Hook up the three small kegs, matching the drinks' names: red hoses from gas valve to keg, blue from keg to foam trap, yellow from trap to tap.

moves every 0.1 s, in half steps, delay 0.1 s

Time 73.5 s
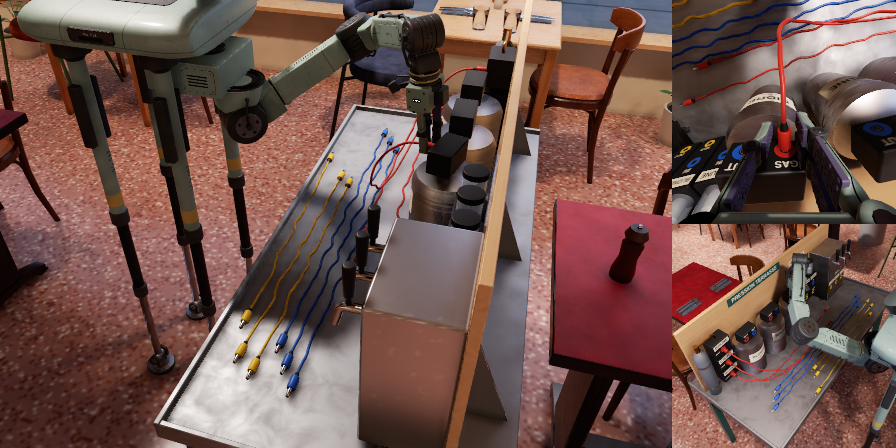C538 R547666537512599498554495584028e510636618

R500500500500500500500
hold
R500500500500500500472
hold
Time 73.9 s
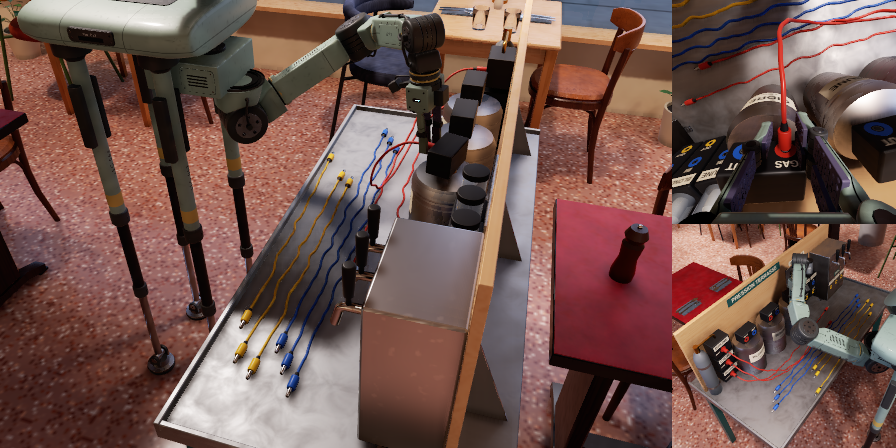C538 R547666537512599498554495584028e510636618

R502500499
hold
hold
hold
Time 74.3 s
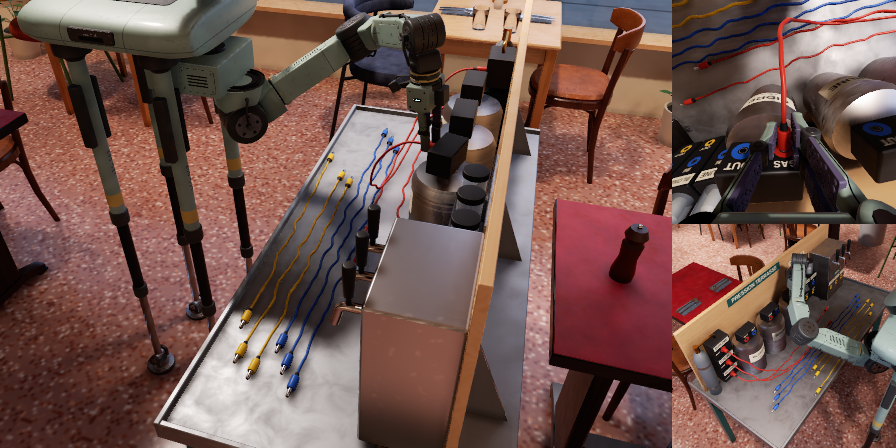C538 R547666537512599498553495584016e510636618

hold
hold
R503500497499496498500
R506500493499490498500
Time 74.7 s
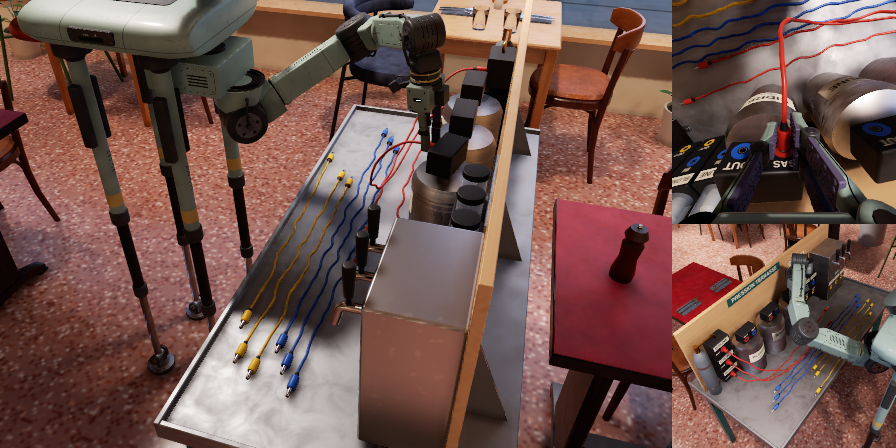C538 R547666537512599498553495585015e510636618

R514498492498490501500
R522494490500492504500
R528492490500494504500
R527492488500496504500
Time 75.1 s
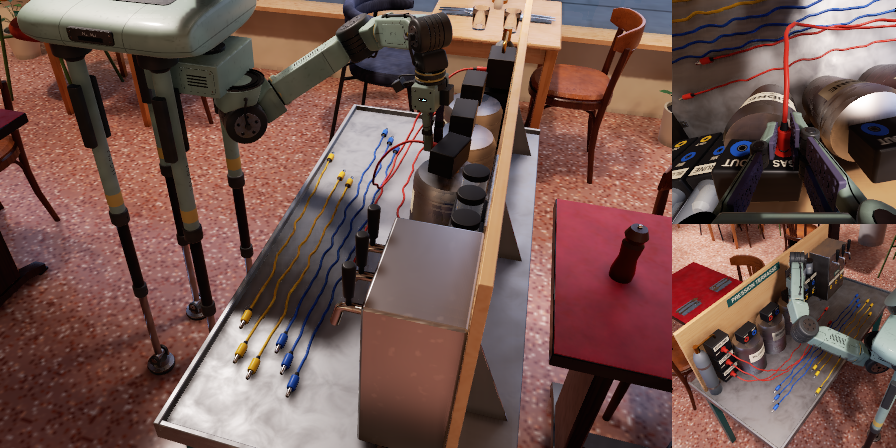C538 R549665537509600500548496588015e510636615

R528492490500498504500
R526492491500498504500
R523496492
R516498493499500498500
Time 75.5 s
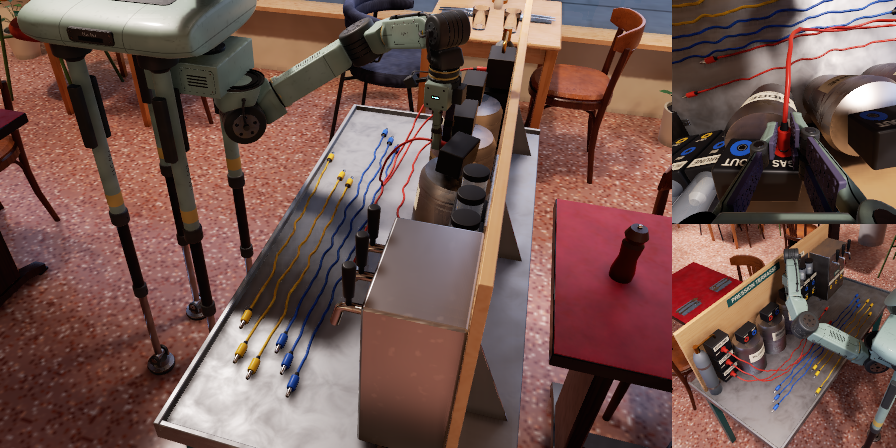C538 R553663535503600501548498587015e512636608

R513500494
hold
hold
R512502493497504497500
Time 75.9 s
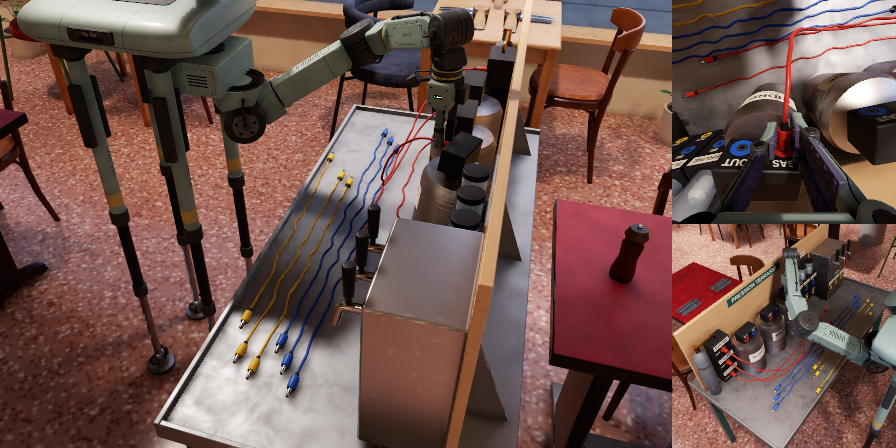C538 R554663535503600501549498587015e512637607

R517504488496510495500
R520504485496510495500
R521504484496506495500
R518504486
